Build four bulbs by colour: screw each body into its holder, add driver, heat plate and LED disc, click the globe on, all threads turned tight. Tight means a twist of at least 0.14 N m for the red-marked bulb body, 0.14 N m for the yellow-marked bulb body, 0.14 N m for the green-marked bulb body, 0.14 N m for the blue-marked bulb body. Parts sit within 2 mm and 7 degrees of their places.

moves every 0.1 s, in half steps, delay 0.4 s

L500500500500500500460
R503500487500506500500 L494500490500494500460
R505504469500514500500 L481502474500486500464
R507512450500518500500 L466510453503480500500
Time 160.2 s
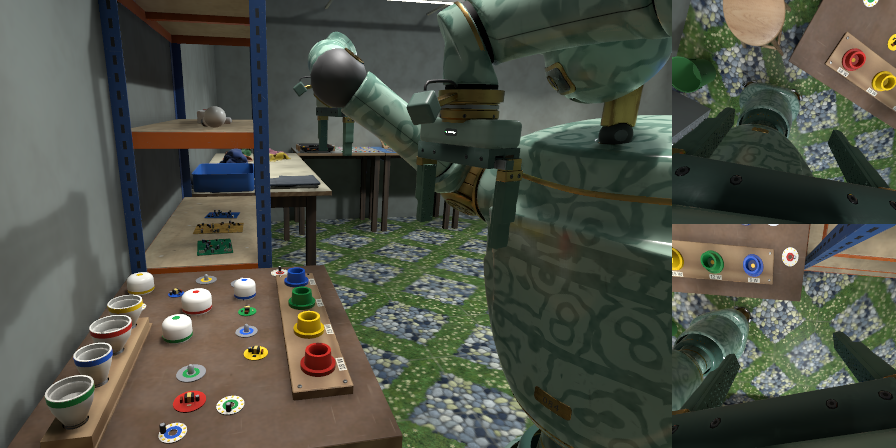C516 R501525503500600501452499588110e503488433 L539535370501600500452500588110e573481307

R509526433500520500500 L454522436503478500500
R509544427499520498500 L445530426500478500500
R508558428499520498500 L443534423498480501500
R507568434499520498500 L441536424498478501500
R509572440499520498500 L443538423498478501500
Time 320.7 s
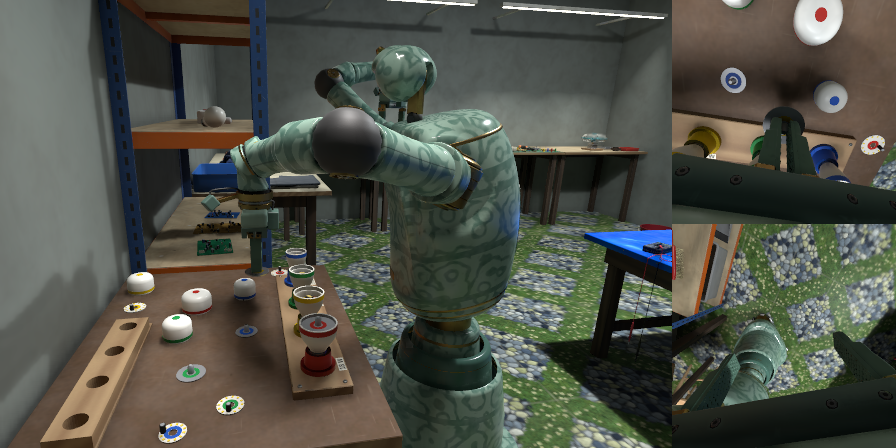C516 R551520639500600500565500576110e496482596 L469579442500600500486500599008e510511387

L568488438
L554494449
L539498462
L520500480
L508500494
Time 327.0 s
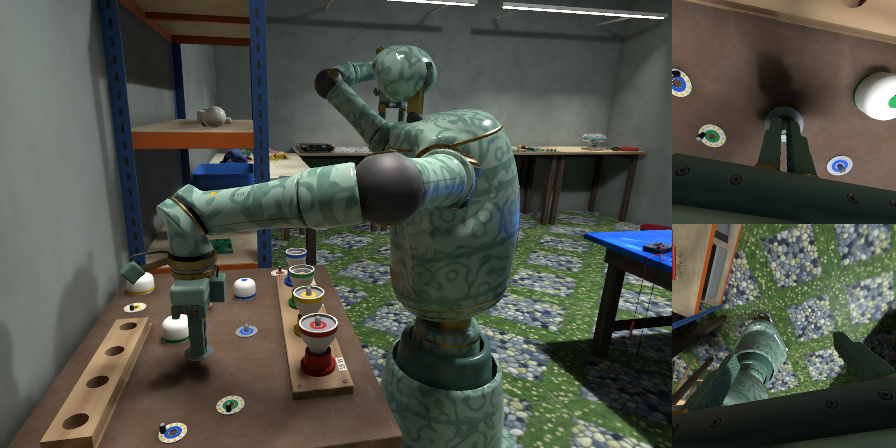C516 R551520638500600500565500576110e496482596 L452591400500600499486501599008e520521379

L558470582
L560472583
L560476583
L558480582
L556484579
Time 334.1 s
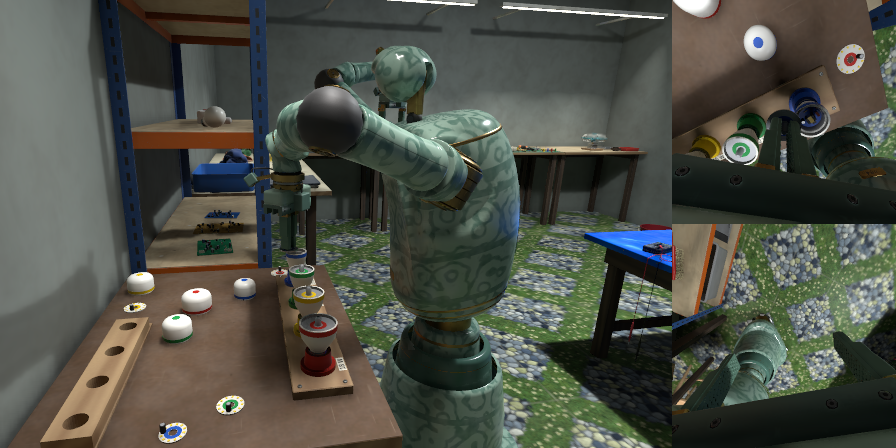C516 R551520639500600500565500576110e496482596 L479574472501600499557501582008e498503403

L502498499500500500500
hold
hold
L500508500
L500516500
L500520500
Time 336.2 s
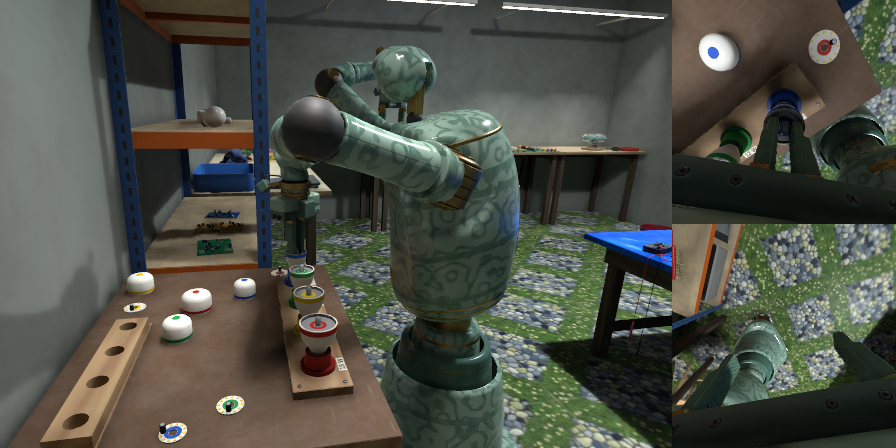C516 R551520639500600500565500576110e496482596 L480578475501600500564500577014e494506406

L466516568500536500500
L464532572500536500500
L466542571500536500500
L471552561501536502500
L477556548501536502500
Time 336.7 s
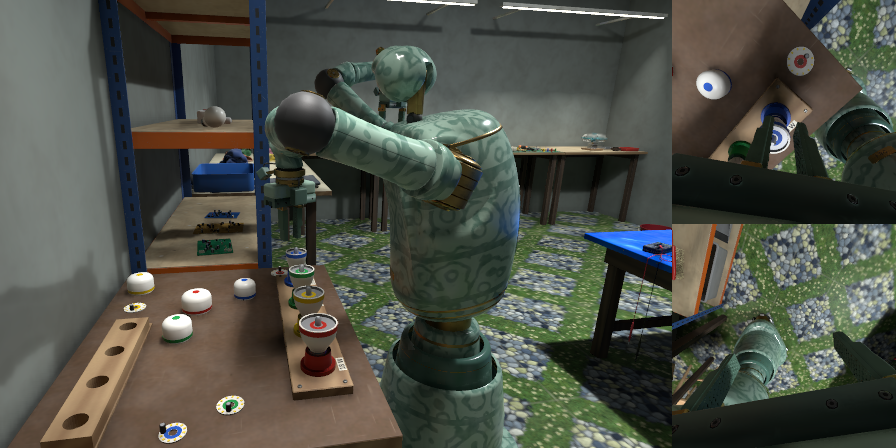C516 R551520639500600500565500576110e496482596 L474576488501600499583500556024e488507417

L486550530501536502500
L493542516501536502500
L498522507501522502500
hold
L500500500
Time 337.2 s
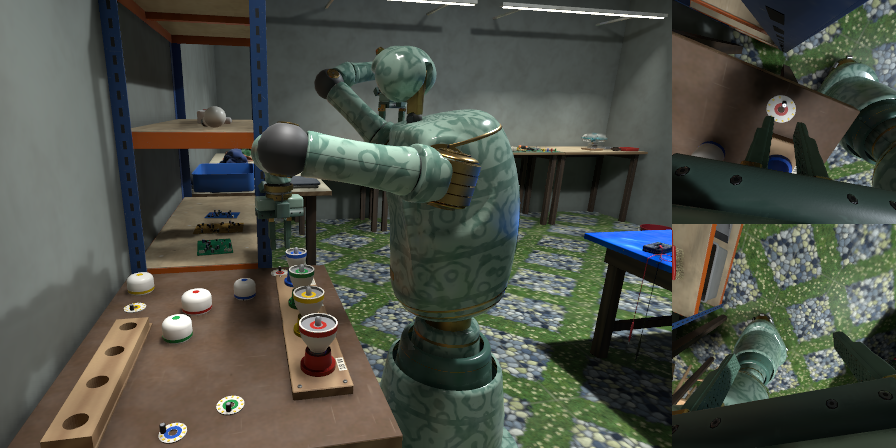C516 R551520639500600500565500576110e496482596 L468589501501600499596499528024e480520431

hold
L502502499
L502512499500502500500
L502524499500504500500
L502530499
L500532500
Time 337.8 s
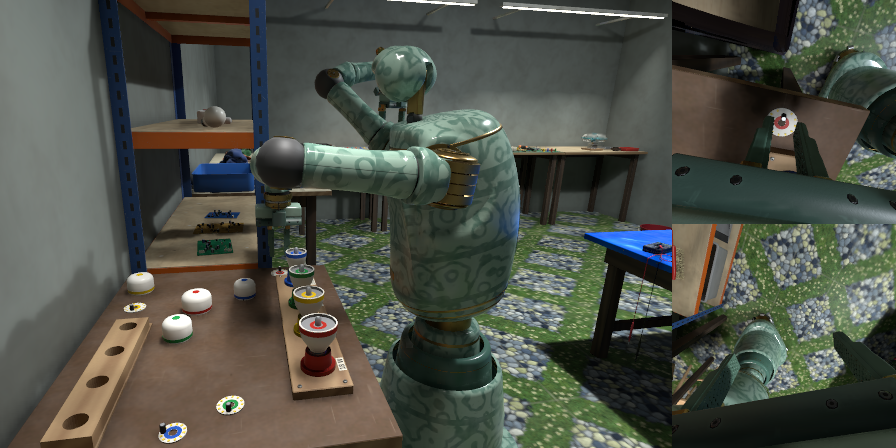C516 R551520639500600500565500576110e496482596 L467592502501600500598499518024e479523432

L500526500
L502518499
L502508499
hold
hold
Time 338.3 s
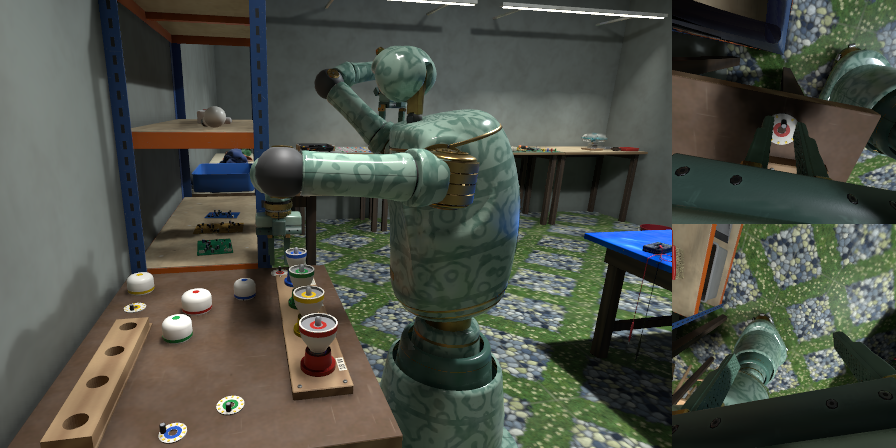C516 R551520639500600500565500576110e496482596 L467599502501600500599499517024e479528432

L500498500500500500482
hold
hold
L503500500
L503488500
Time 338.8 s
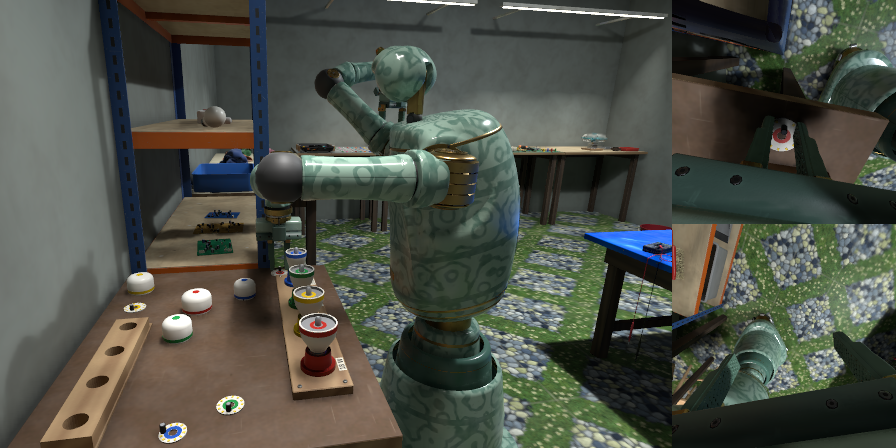C516 R551520639500600500565500576110e496482596 L467601502501600500599499517022e479529432

L502466499
L500440500500492500500
L501418502500476500500
L504408492500466500500
L508410475500464500500
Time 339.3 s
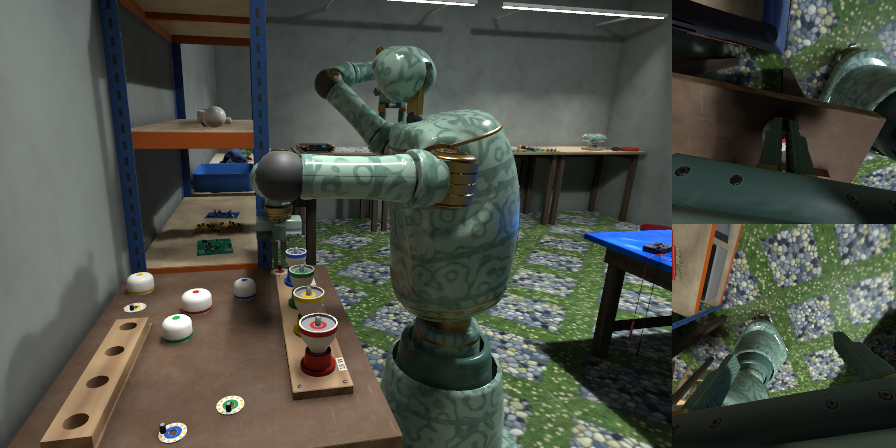C516 R551520639500600500565500576110e496482596 L467598502501600500599499516006e479527432

L513426450500464500500
L518450422500462500500
L524470404499462498500
L526482397499464498500
L526490397499464498500
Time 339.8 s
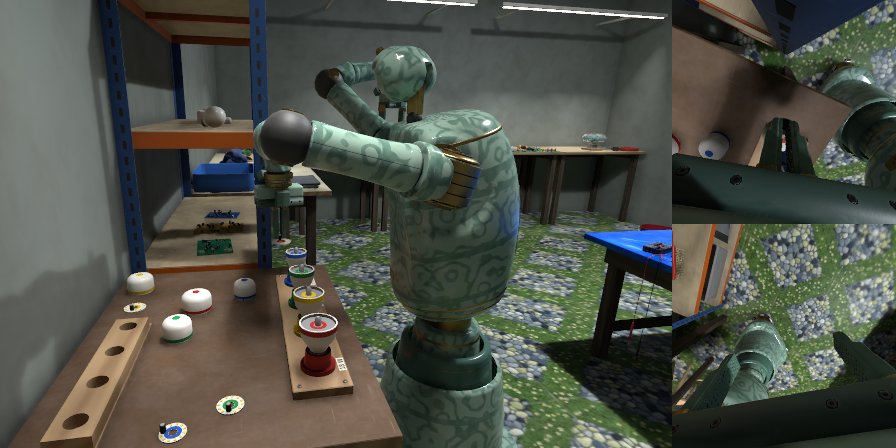C516 R551520639500600500565500576110e496482596 L469576496500600500590500544006e483509426

L526494394499462498500
L526496394499462498500
L527496396499464498500
L527498396499464498500
L525500396499464498500
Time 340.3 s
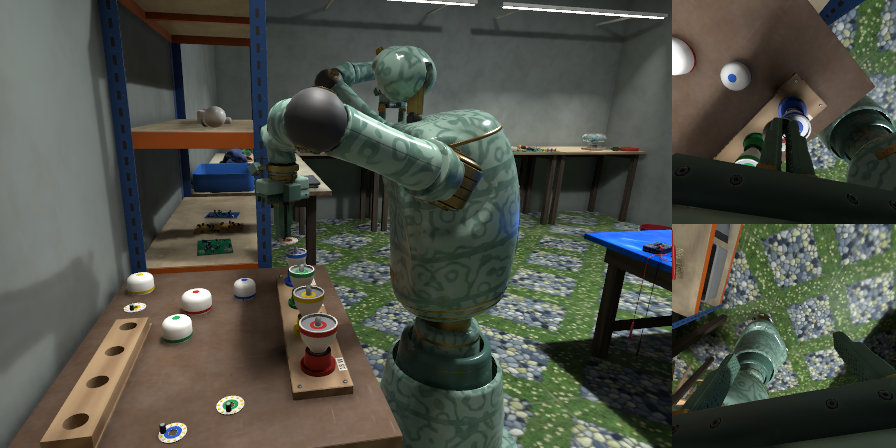C516 R551520639500600500565500576110e496482596 L476570466500600500567500575006e498504402

L526502394499462498500
L527504396497462500500
L526504394497464500500
L525504396499464498500
L526506397499462498500
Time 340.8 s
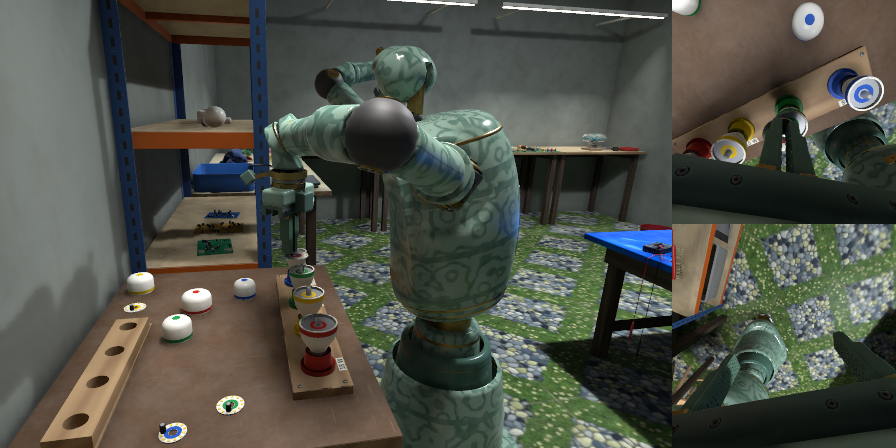C516 R551520639500600500565500576110e496482596 L482570441501600500540499592006e521509381

L527506396499462498500
L526508397497464500500
L524508401497464500500
L520510412499462498500
L517510431499462498500
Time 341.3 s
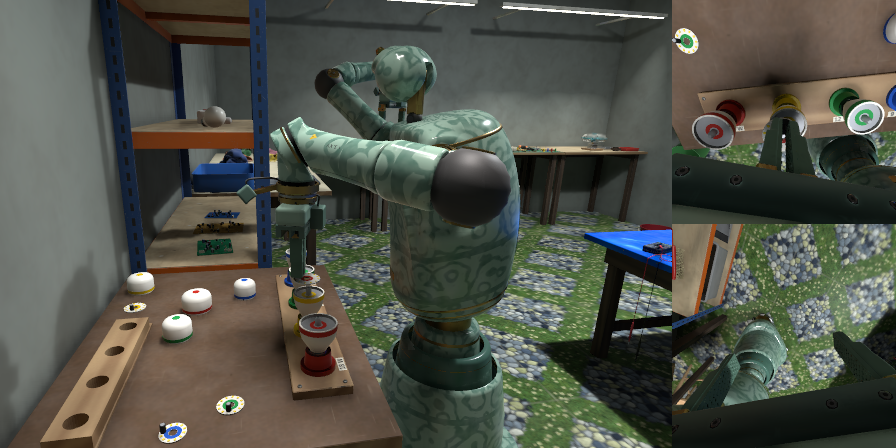C516 R551520639500600500565500576110e496482596 L489571411501600501503499600006e546524370

L512506456497472497500
L507502481497486500500
L502502496497496500500
hold
L500500500
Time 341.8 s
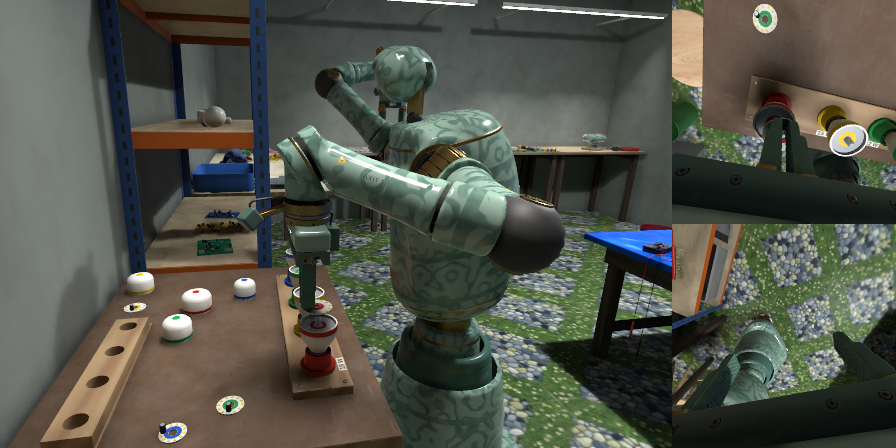C516 R551520638500600500565500576110e496482596 L493573393501600500473500596006e559535370

L500504500
L502512499
L502520499
L500522500
L500518500
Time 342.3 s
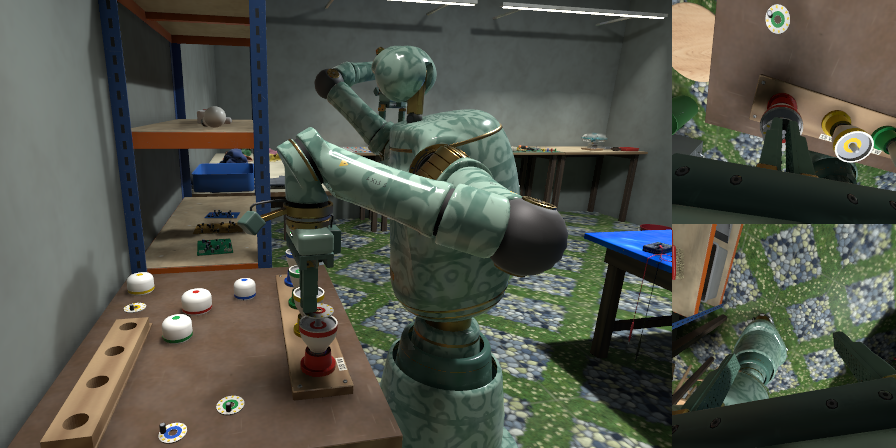C516 R551520639500600500565500576110e496482596 L493573393501600499473501596006e559535370

L502514499
L503508500
hold
L500502500
L500502500
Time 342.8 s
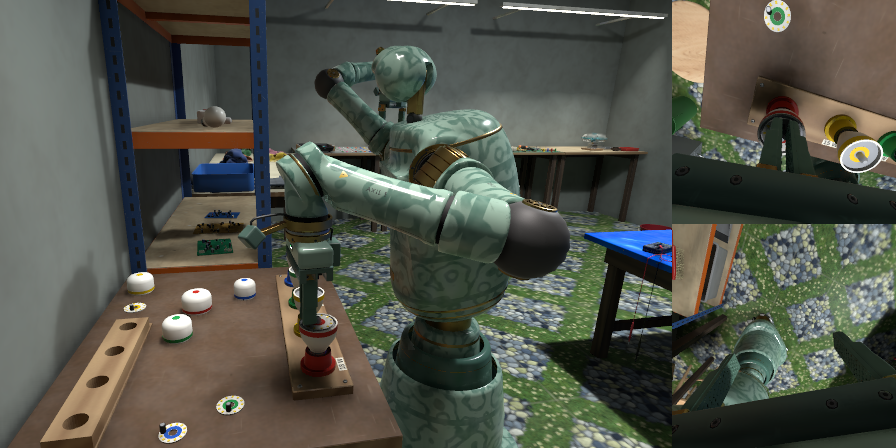C516 R551520639500600500565500576110e496482596 L493578393502600499473501596006e560536370

hold
L500502500500500500506
hold
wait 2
L501490502
L500478500
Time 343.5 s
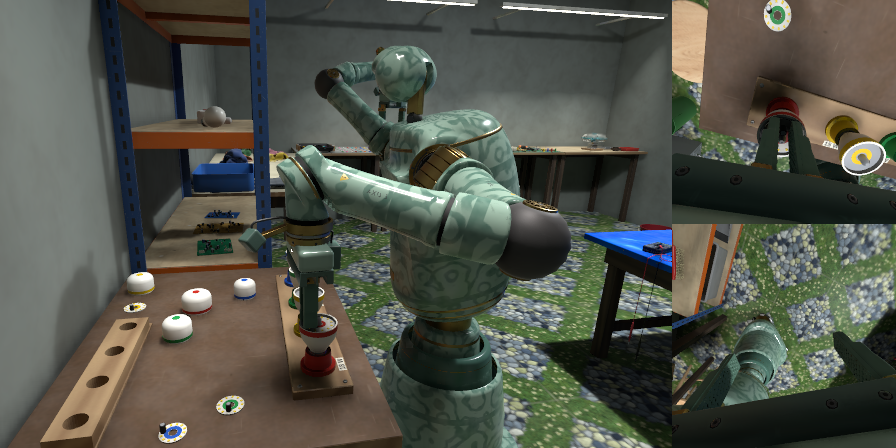C516 R551520638500600500565500576110e496482596 L493579393501600499473501596012e560536370

L497474497500492500500
L492480491500478500500
L484492487500468500512
L479500481500464500500
L474504478500464500500
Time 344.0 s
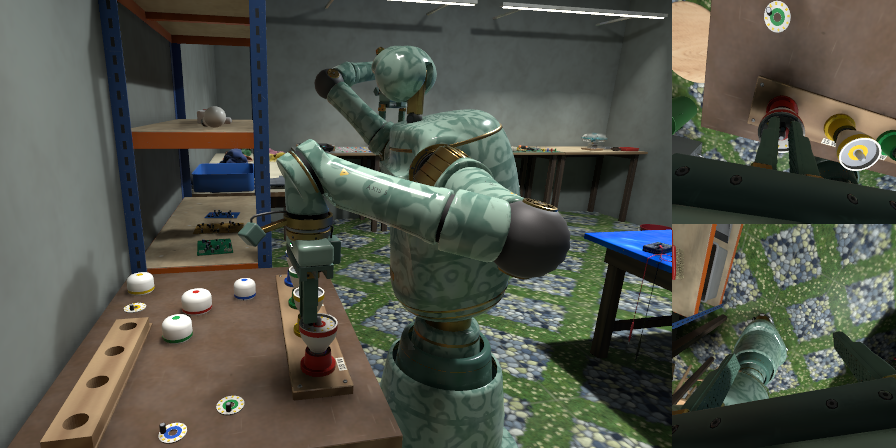C516 R551520639500600500565500576110e496482596 L493575392501600499468501595012e559535370

L471506475498466501500
L470510473498466501500
L468512472500464500500
L466514471501464502500
L466518471500464503500
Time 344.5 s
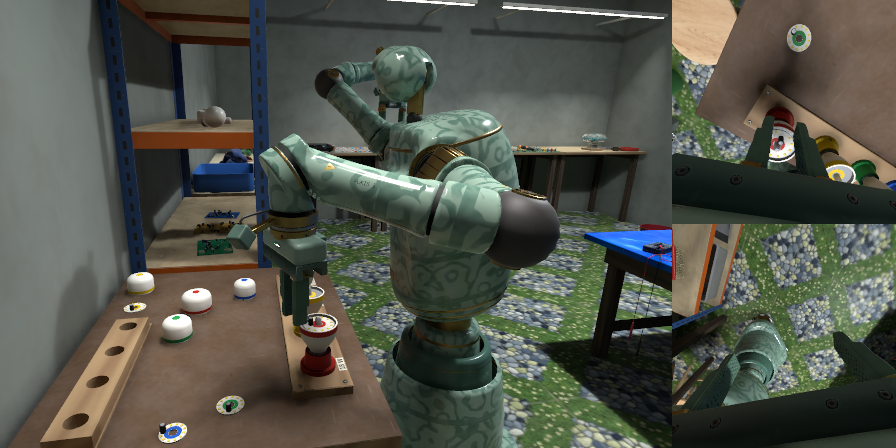C516 R551520639500600500565500576110e496482596 L487575387502600499442501581024e555532369

L467520473498466501500
L470520473498466501500
L470522473498464501500
L472524476500464500500
L474524478500466500500
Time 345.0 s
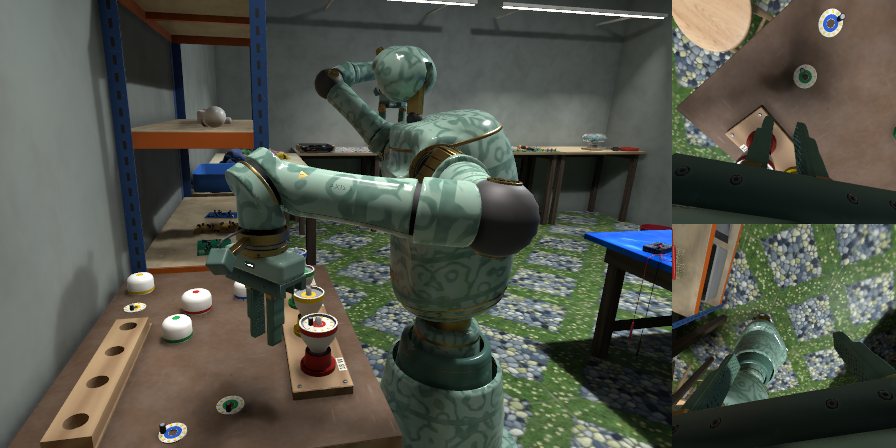C516 R551520638500600500565500576110e496482596 L478580380502600500418502557024e548529370

L477524482500466503500
L483524486500464503500e484490500
L487522488498464501500
L489518491498466501500
L495516494500466500500
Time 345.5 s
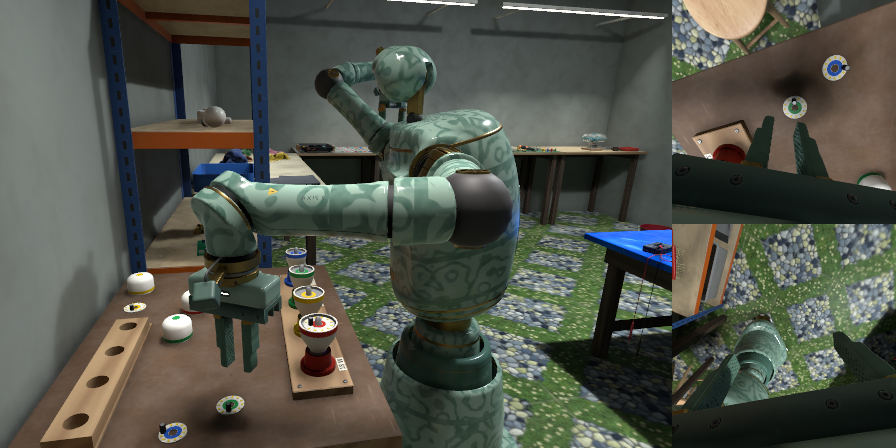C516 R551520639500600500565500576110e496482596 L470588373502600500403502524024e542527371

L497510497500472500500
L499504498
hold
hold
L501512502
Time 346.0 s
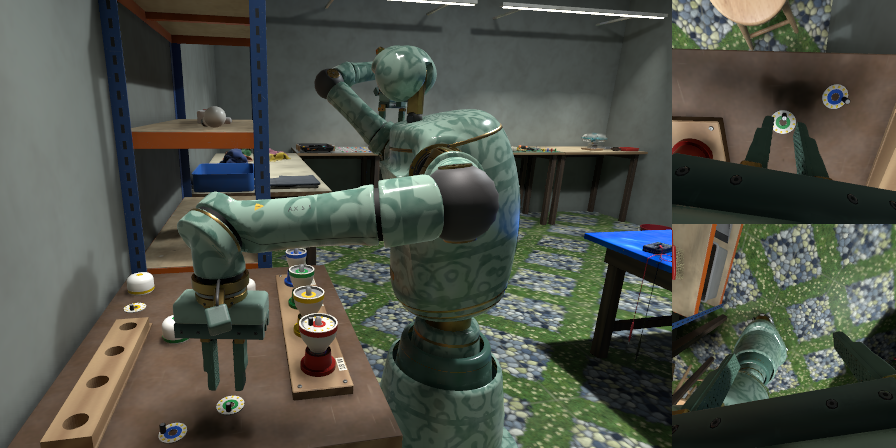C516 R551520638500600500565500576110e496482596 L468592371502600499400502496024e538526372

L501524502
L501530502
L500530500
L500526500
L500518500
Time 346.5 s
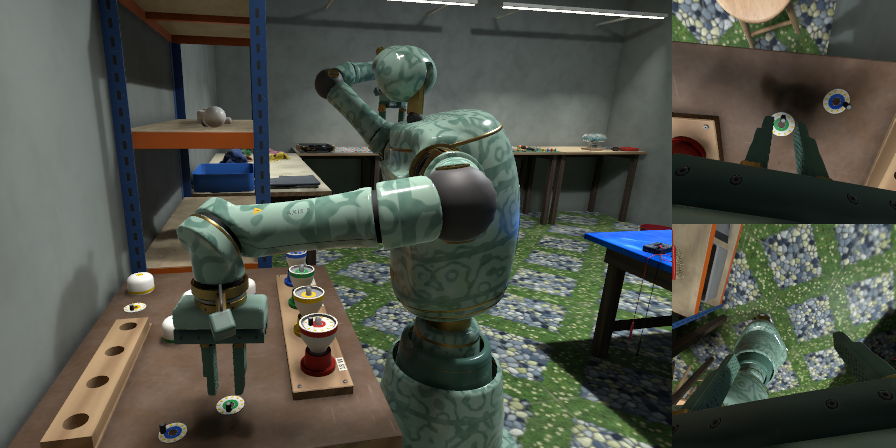C516 R551520639500600500565500576110e496482596 L468595371502600499400502495024e538526372

L500508500
hold
hold
L501498502501500502482
hold
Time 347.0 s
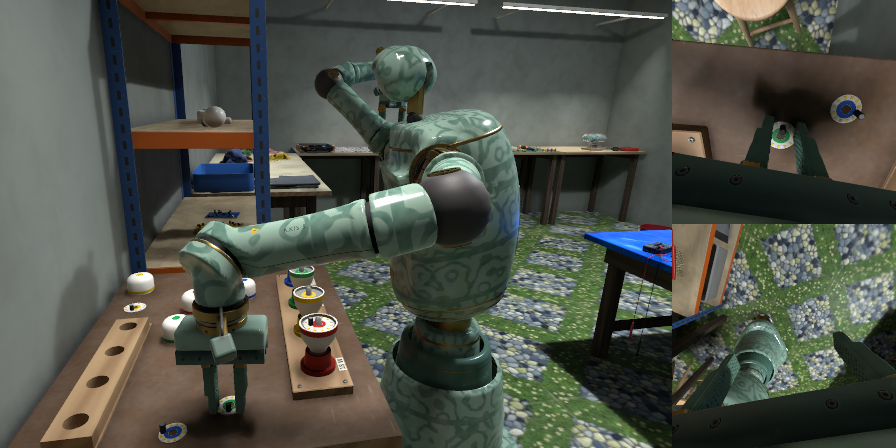C516 R551520638500600500565500576110e496482596 L467601371502600499400502495024e537527372

hold
L502500499
L501498502
L502484506
L503470513500502500500
L508460528500514500500
L510456543499528498500
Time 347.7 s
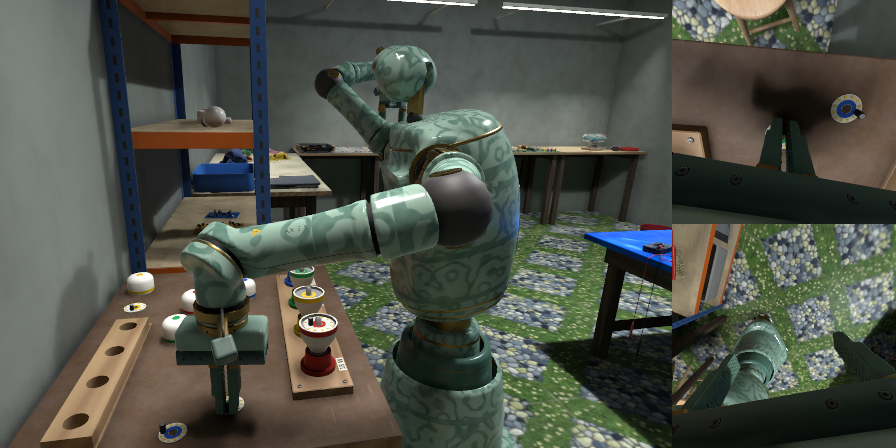C516 R551520639500600500565500576110e496482596 L468601371501600500400501495006e537527372

L511454556499534498500
L513456565502534499500
L515458571502534499500
L515460574500534500500
L515462576500536500500
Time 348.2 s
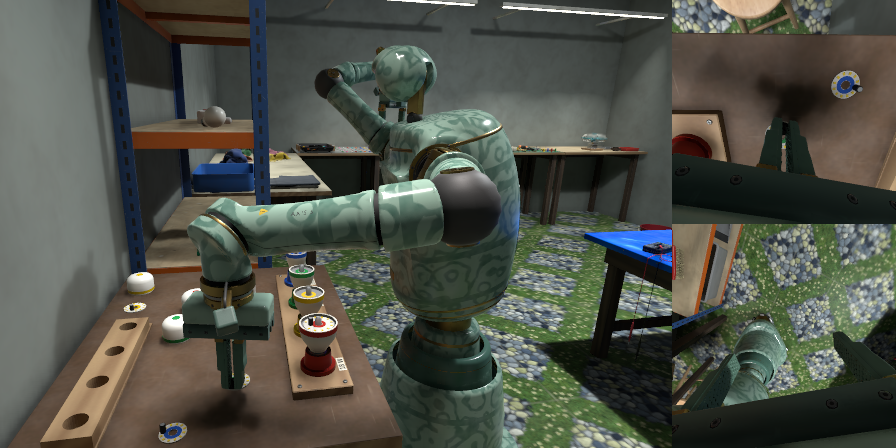C516 R551520638500600500565500576110e496482596 L469591381501600499401501512006e540526371

L516466575502536499500
L516468578502534499500
L516470578502534499500
L516474578502534499500
L516474581502536499500
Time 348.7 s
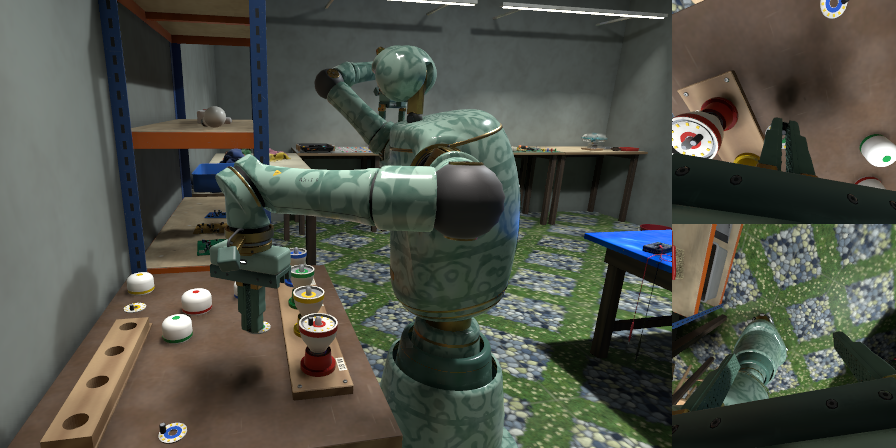C516 R551520639500600500565500576110e496482596 L473580400501600499410501544006e539524372

L516476581500536500500
L516480578500534500500
L517484580502534499500
L517488580502534499500
L515496574502534499500
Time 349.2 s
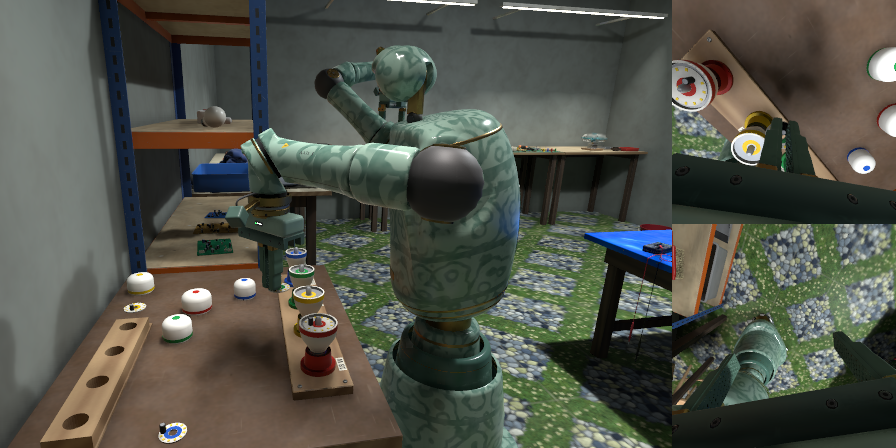C516 R551520639500600500565500576110e496482596 L477573422501600499429501571006e531518374

L513502565503534500500
L510510549503534500500e468488521
L506514532500532500500e474494516
L503510516500520500500
hold
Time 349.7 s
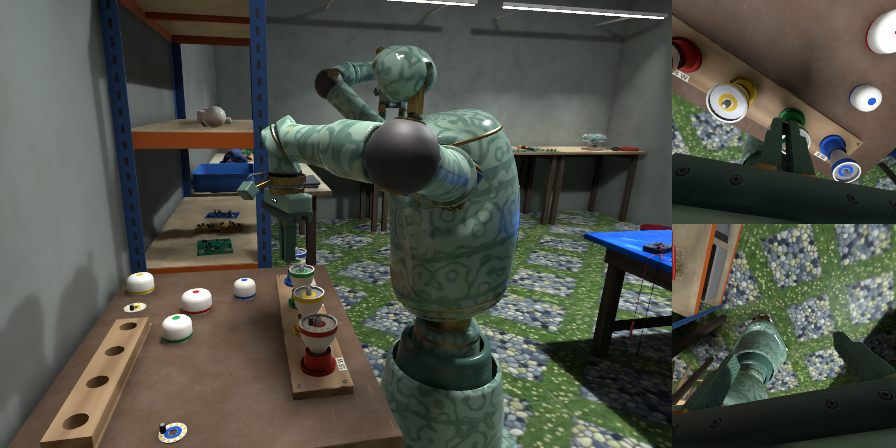C516 R551520639500600500565500576110e496482596 L481570441501600499453501588006e519512381

hold
hold
L503508500
L503518500
L502522499
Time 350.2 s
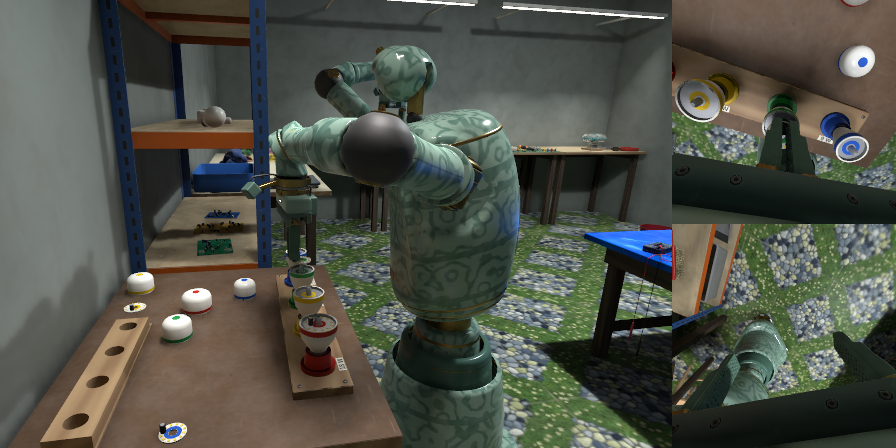C516 R551520639500600500565500576110e496482596 L482573447501600499470501595006e516512383

L500520500
L500516500
L500512500
hold
hold
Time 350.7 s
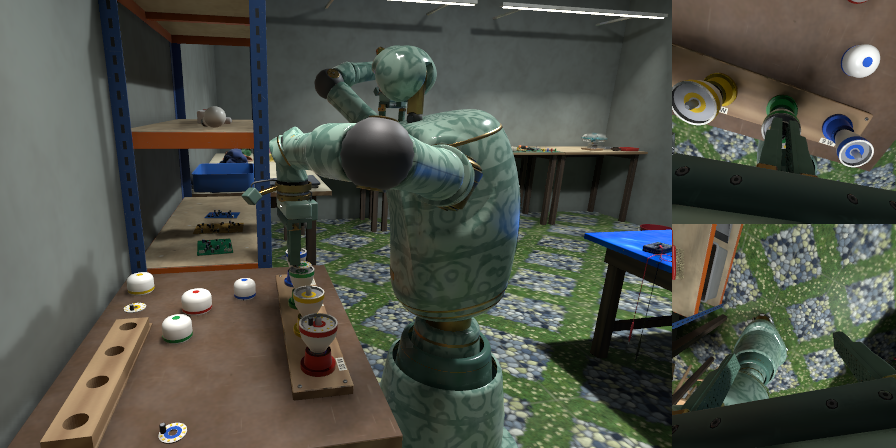C516 R551520639500600500565500576110e496482596 L482577447501600499470501595006e515514383

hold
L502502499500500500506
hold
hold
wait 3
L501492502
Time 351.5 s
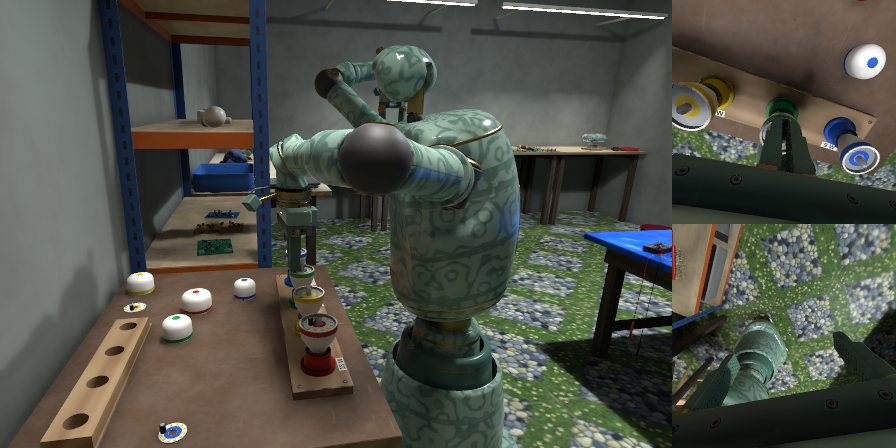C516 R551520639500600500565500576110e496482596 L482579447501600499470501595006e515515383

L501476502
L496472485500502500500
L485484460500506500500
L476496437500508500512
L466504416500508500500
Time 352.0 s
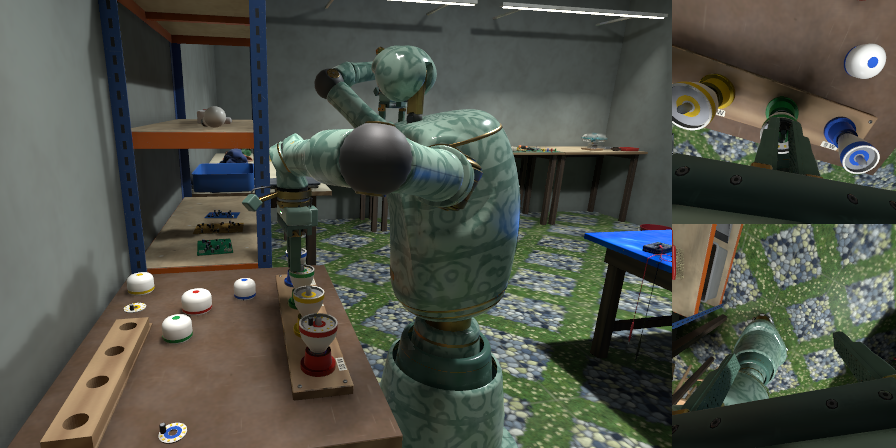C516 R551520639500600500565500576110e496482596 L482577447501600499470501595012e515514383

L461508404500508500500
L462512402500508500500
L460514400498508501500
L460514400498510501500
L460516400498510501500
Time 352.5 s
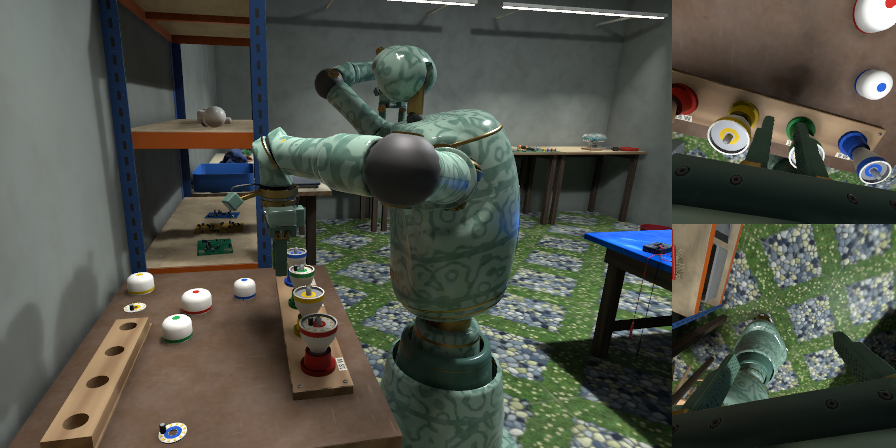C516 R551520639500600500565500576110e496482596 L475576429501600500476500597024e525519377

L460518400498508501500
L460518400498508501500
L460520400498508501500
L459522401498508501500
L460522403497508500500
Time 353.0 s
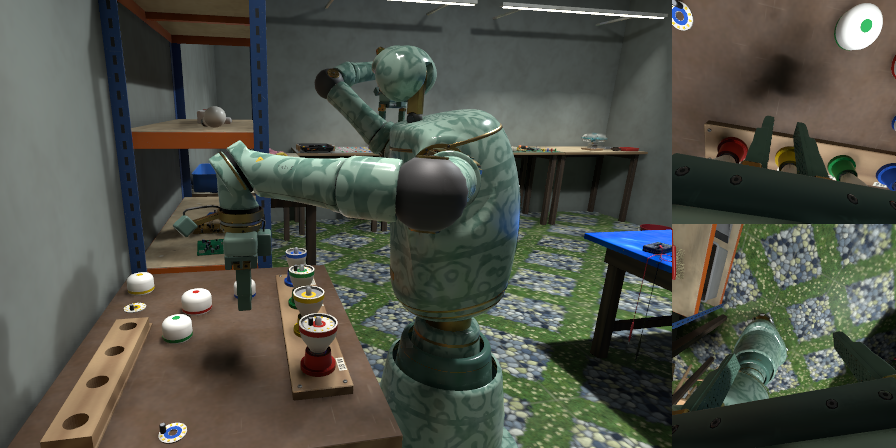C516 R551520639500600500565500576110e496482596 L464580402501600501484500599024e531524374

L460524406496510501500
L462526409497510503500e463504515
L467526423498508501500
L475524442498508501500
L484520466497506503500
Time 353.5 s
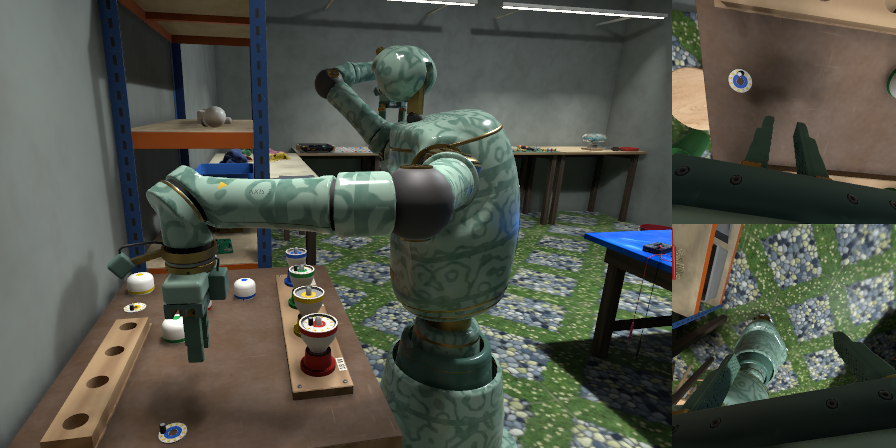C516 R551520639500600500565500576110e496482596 L453587373502600500494500600024e525527376

L493508485
L497500497
hold
hold
hold
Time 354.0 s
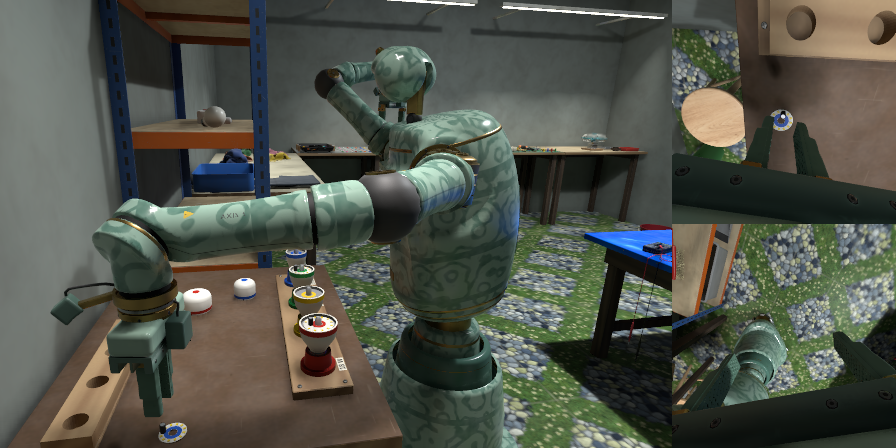C516 R551520638500600500565500576110e496482596 L448592362502600500498500600024e518529379

L500512500
L498524501
L498532501
L500532500
L501526502
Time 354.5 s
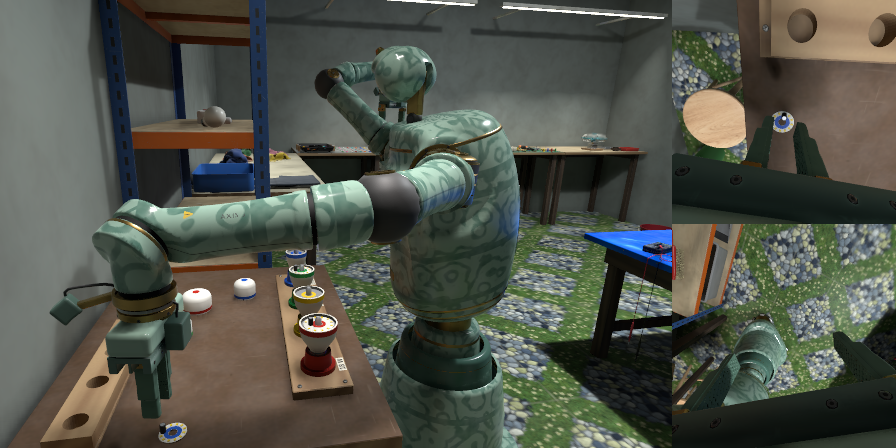C516 R551520639500600500565500576110e496482596 L448594362501600499498501600024e517529379

L501518502
hold
hold
L502500499500500500482
hold
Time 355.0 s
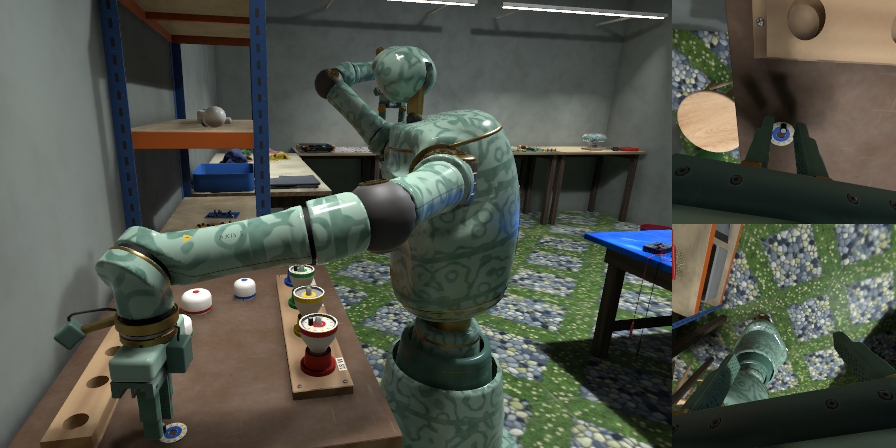C516 R551520638500600500565500576110e496482596 L448601362501600499498501600024e516532380

hold
L501498502
L501496504
L505482512
L508466525
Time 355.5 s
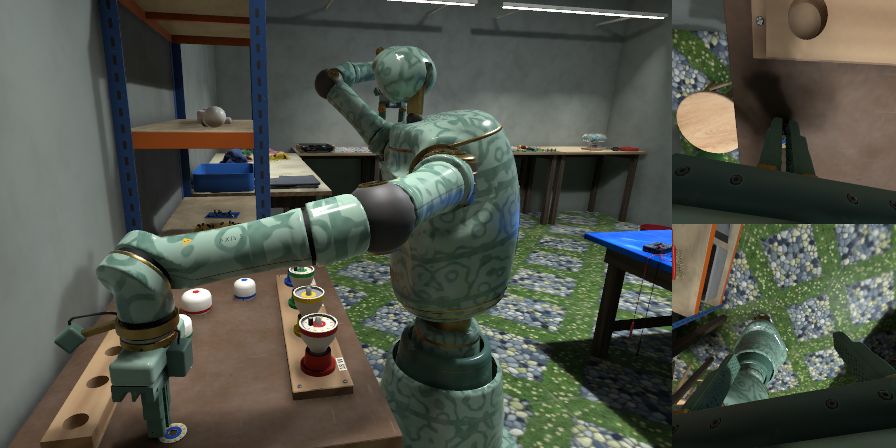C516 R551520638500600500565500576110e496482596 L448601362501600499498501600006e516533380

L513458549500498500500
L519456573502496499500
L524460587502494499500
L526464593502494499500
L526466596502494499500e515478496
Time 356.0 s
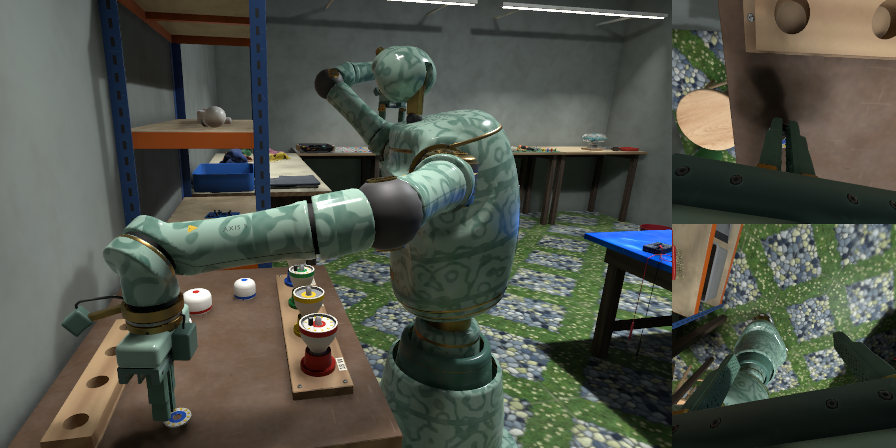C516 R551520638500600500565500576110e496482596 L450594370501600499497501600006e520530378

L524468597503494500500
L526472596502494499500
L527474597502494499500
L526474599
L527476600502496499500
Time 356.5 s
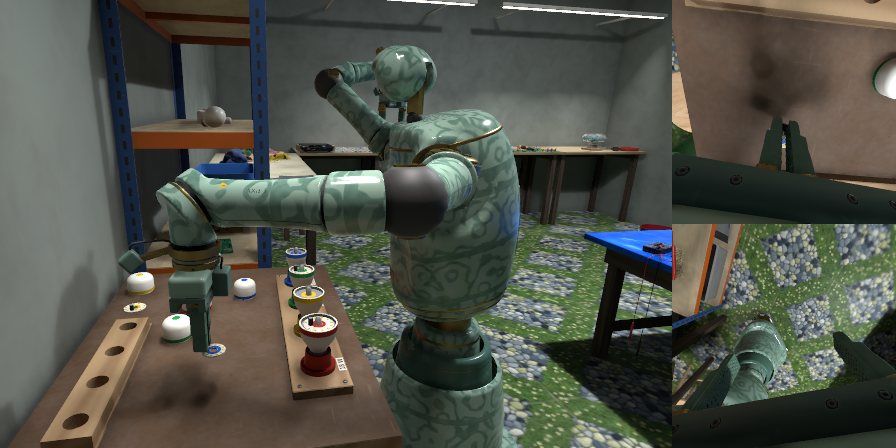C516 R551520639500600500565500576110e496482596 L457585395501600499492501600006e526525376

L527478600502494499500
L527478600502494499500
L525480602502494499500
L525482602502494499500e456464532
L527482600502494499500
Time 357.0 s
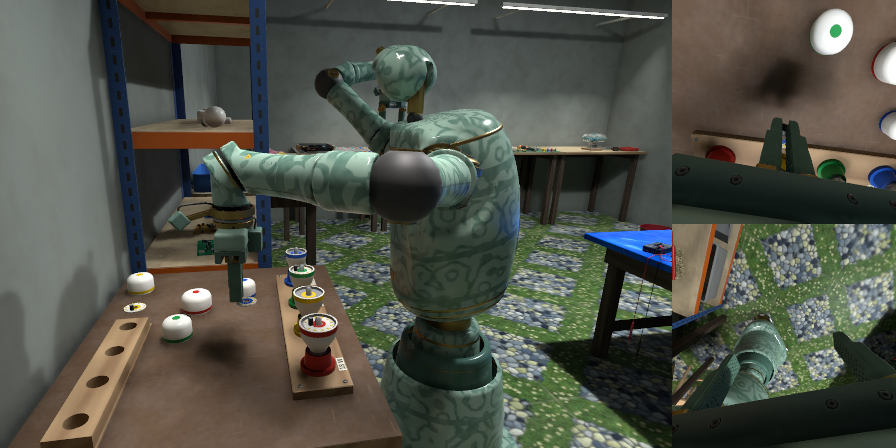C516 R551520639500600500565500576110e496482596 L463578422501600499487501599006e522521378

L526482599502494499500
L525484602502494499500
L525488602501494502500
L526492599501494502500
L523494590502494499500
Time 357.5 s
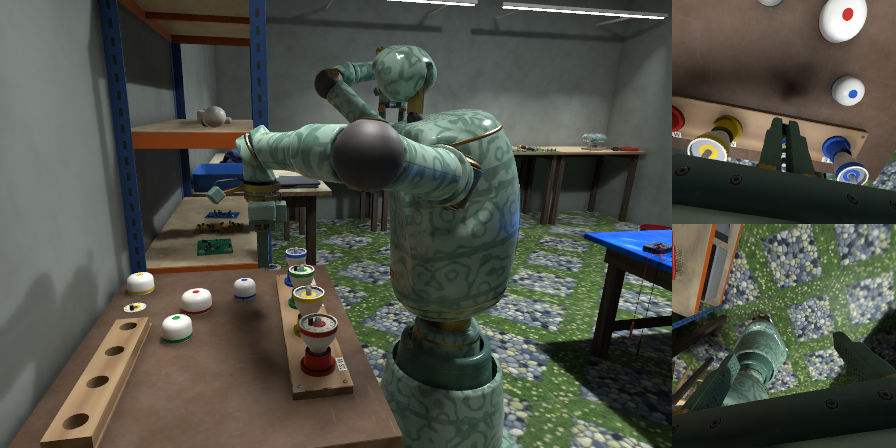C516 R551520639500600500565500576110e496482596 L470573449501600499481501598006e510512387

L519500573502494499500
L515506552503496500500
L509506529503498500500
hold
hold
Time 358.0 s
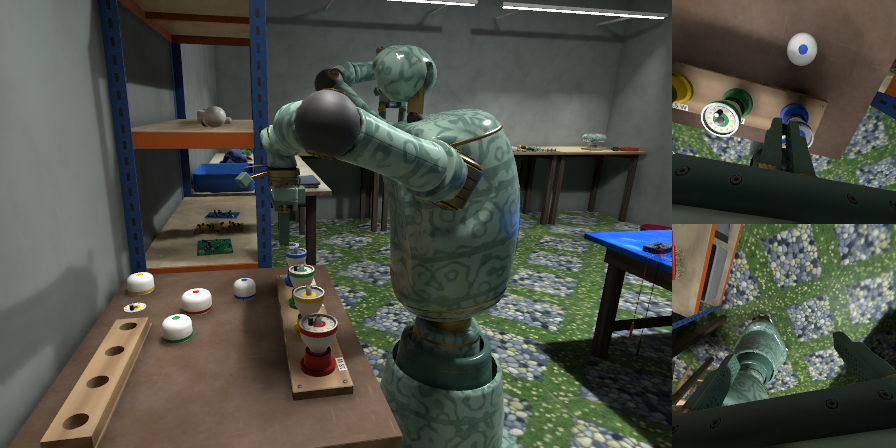C516 R551520639500600500565500576110e496482596 L476572472501600499476502597006e497504403

hold
L502508499
L502516499
L502520499
L500520500
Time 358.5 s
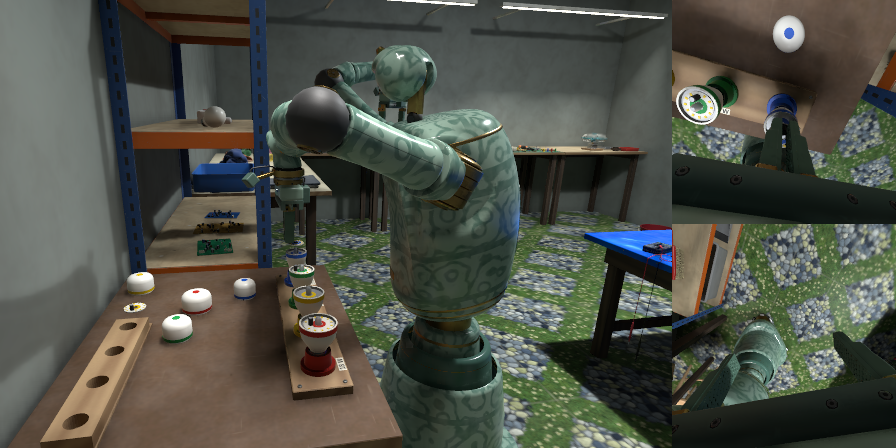C516 R551520639500600500565500576110e496482596 L477573474500600500475500597006e495504405

L501516502
L500512500
L502506499
hold
hold
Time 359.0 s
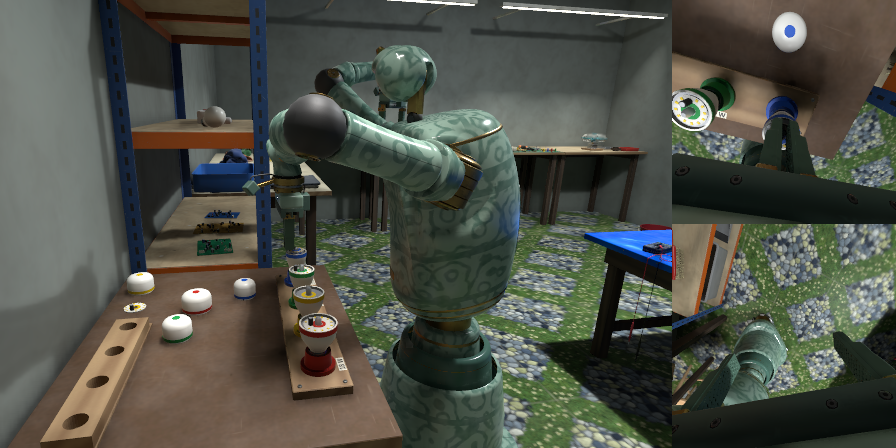C516 R551520639500600500565500576110e496482596 L477578474501600500475500597006e494507405

hold
L500500500500500500506
hold
hold
hold
L500490500
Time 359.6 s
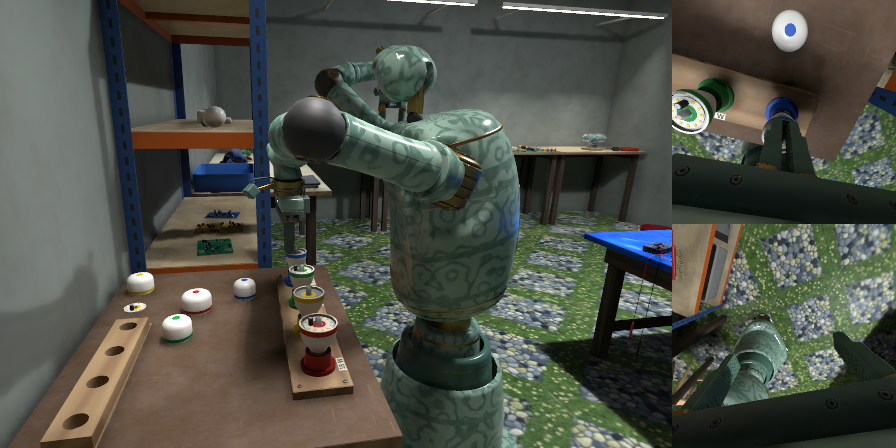C516 R551520639500600500565500576110e496482596 L477579474501600500475501597012e494507405

L502476499
L492474491500492500500
L477482475500476500500
L458494457500466500511
L443502441500462500500
L436508433500462500500
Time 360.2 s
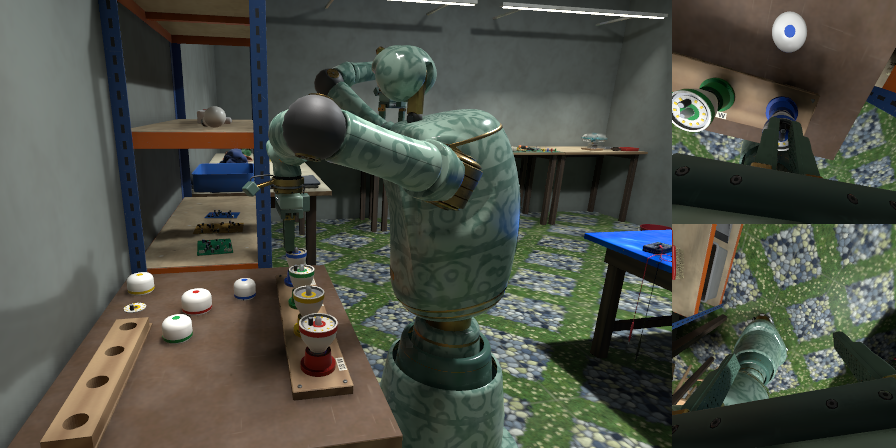C516 R551520639500600500565500576110e496482596 L477576473500600500475500597012e495505405

L434510430500462500500
L434512430498462501500
L434512430498464501500
L432514432500464500500
L432514432500462500500
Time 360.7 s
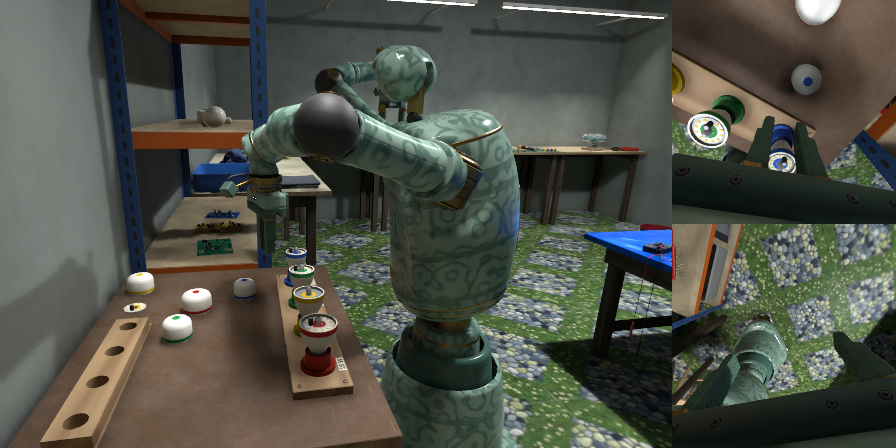C516 R551520639500600500565500576110e496482596 L463576459501600500445501583023e500507398

L432516432498462501500
L432518432498462501500
L432518432498464501500
L432520432500464503500
L436522436500462503500
